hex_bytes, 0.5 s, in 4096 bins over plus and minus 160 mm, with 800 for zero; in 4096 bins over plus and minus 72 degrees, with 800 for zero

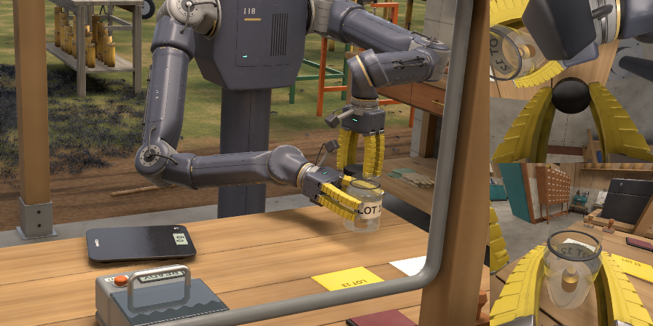R 302 610 1693, 77 17 -61, -62 0 -78, 74. L 292 571 1825, 0 100 0, -63 0 77, 59. Camera 693, 1 29 96, 100 -4 0

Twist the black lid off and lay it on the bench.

8148CD7087557C7A1E7C3721919C957FC7FD9EF954
